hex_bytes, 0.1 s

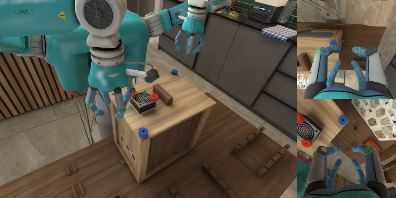R -67 284 286, -1 100 -1, -84 -1 -55, 41, tips 0 -27 123, 28 0 123, 0 28 123, -27 0 123. L 177 284 629, 0 100 -1, 16 1 99, 41, tips 0 28 123, 28 0 123, 0 -27 123, -27 0 123. Base. Camera 650, 5 66 75, 100 -7 0

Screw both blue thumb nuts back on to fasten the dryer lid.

7B385B7D5802810798ABC8008008008008008008008008008008008007C882F7D48028007AAAB8800800800800800800800800800800800800800800800
